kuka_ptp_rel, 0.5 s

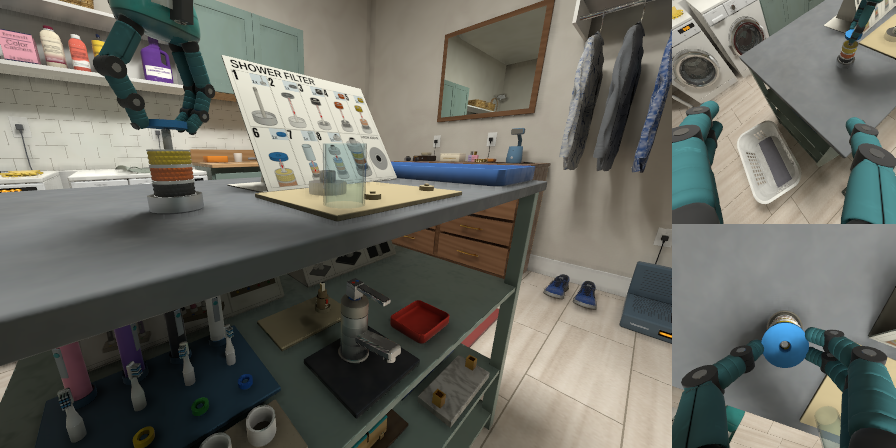R joints 128 51 -78 82 102 -88 117, 585 -64 997, 14 9 -99, 55 -83 0, 41, tips 0 -29 145, 12 29 147, -12 28 146. L joints 20 91 62 135 103 -83 106, 399 287 1136, 72 -33 -61, -55 -81 -21, 126, tips 0 75 145, 12 -74 147, -12 -74 147. Torso joints 382. Base. Head -33 15. Camera 173 -51 954, 81 -53 -26, -55 -84 0

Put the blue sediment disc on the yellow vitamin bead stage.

R: PTP_REL {A1 -2.39, A2 0.01, A3 -0.44, A4 1.83, A5 -1.80, A6 2.21, A7 1.03}
R: GRIP(25.9)
L: PTP_REL {A1 0.01, A2 -0.05, A3 0.04, A4 0.01, A5 0.01, A6 -0.05, A7 -0.02}
